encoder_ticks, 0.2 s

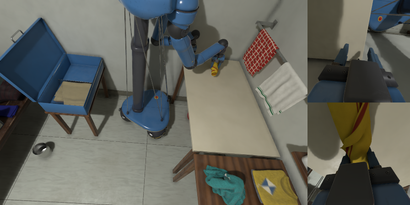R joints -36 28 79 -6 -100 -43, 534 79 361, 15 -3 -99, 96 -23 15, 46. L joints 0 -18 130 0 -112 -96, 311 217 334, 0 0 -100, -100 9 0, 60. Torso joints 666. Base. Camera -56 -966 1215, 6 58 -81, 99 3 10
1642,2363,2947,1974,907,1563,46,2051,1842,3528,2046,775,960,60,666,0,0,2048

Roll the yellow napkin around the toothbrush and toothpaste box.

1662,2331,3031,1928,908,1499,40,2051,1841,3528,2046,776,961,60,666,0,0,2048
